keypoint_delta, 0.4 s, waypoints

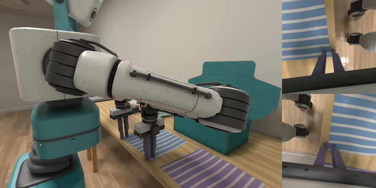R 38 391 565, 2 100 5, 81 -5 58, 19. L -95 391 748, 6 100 0, -79 4 -61, 20. Base. Camera 405, 0 20 98, 100 0 0

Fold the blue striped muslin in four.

R506502502509500511492500499 L506501504507500507491501495 B500500500
